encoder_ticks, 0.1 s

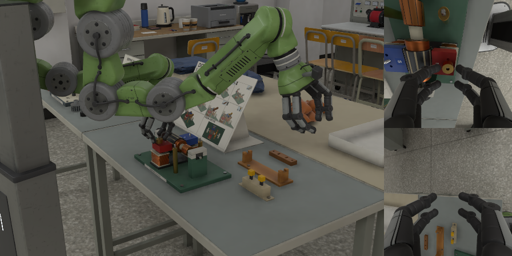R joints 55 -7 85 55 128 137 -95, 374 -614 1121, 25 -35 -90, -94 15 -32, 41, tips 19 -29 147, 18 29 147, -18 29 147, -18 -29 147. L joints -37 -35 96 40 41 -133 76, 387 8 919, 3 16 -99, -99 15 0, 28, tips 19 22 147, 18 -22 147, -18 -22 146, -18 21 147. Torso joints 744. Base. Camera -551 -1173 1488, 64 69 -34, 72 -69 -2
2674,1970,3020,2673,3506,3612,967,41,19,-29,147,18,29,147,-18,29,147,-18,-29,147,1622,1652,3143,2501,2511,531,2913,28,19,22,147,18,-22,147,-18,-22,146,-18,21,147,744,0,0,2048

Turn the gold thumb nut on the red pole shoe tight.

2674,1969,3021,2672,3506,3612,966,42,19,-28,147,18,29,147,-18,29,147,-18,-29,147,1638,1681,3147,2458,2586,479,3276,17,19,16,147,18,-16,147,-18,-14,147,-18,16,147,744,0,0,2048
